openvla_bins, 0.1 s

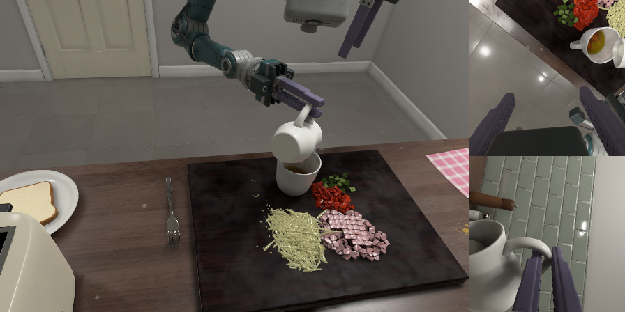R 142 -87 578, 59 50 -63, 9 -82 -56, 11. L 238 -225 669, -23 73 65, -55 46 -70, 80. Camera 578, 7 -72 -69

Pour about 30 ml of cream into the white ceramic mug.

129 128 129 126 128 129 0 128 128 128 128 128 128 255
